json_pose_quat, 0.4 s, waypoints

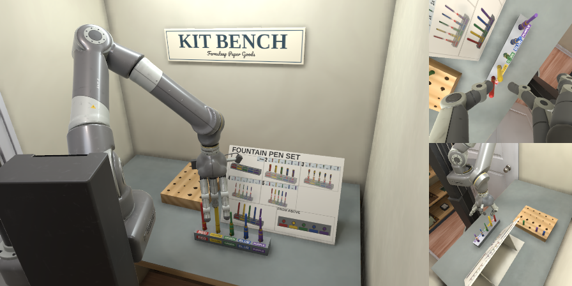R 332 -248 184, -4 -1 -100, -99 -16 5, 30, tips 0 -28 175, 30 116 164, 0 26 178, -30 116 164. Base. Camera -603 -365 875, 89 10 -45, 8 -100 -6
{"arm": {"position": [0.332, -0.248, 0.184], "rotation": [0.018, 0.760, -0.649, -0.014], "gripper": 0.030, "thumb": [0.000, -0.028, 0.175], "index": [0.030, 0.116, 0.164], "middle": [0.000, 0.026, 0.178], "ring": [-0.030, 0.116, 0.164]}, "base": [0.000, 0.000, 0.000]}

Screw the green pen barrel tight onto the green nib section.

{"arm": {"position": [0.367, -0.180, 0.190], "rotation": [0.023, 0.907, -0.421, -0.011], "gripper": 0.032, "thumb": [0.000, -0.029, 0.175], "index": [0.030, 0.124, 0.158], "middle": [0.000, 0.027, 0.178], "ring": [-0.030, 0.124, 0.158]}}
